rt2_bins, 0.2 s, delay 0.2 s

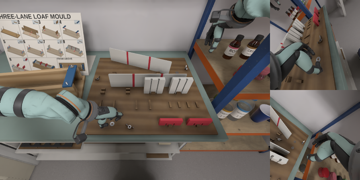R 575 -274 232, 0 0 -100, 98 -18 0, 36, tips 12 15 104, 18 64 105, 3 64 105. L 375 91 16, 0 0 -100, -50 86 0, 16, tips 14 -19 90, 14 -60 92, 5 -37 62. Base. Head 0 40. Camera 164 0 467, 65 0 -76, 0 -100 0

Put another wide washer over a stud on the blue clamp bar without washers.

0 128 128 128 128 128 128 140 128 128 128 128 128 128 128 128 128 128 128 128 128 128 128 203 128 127 128 128 128 128 128 128 128 128 128 128 128 128
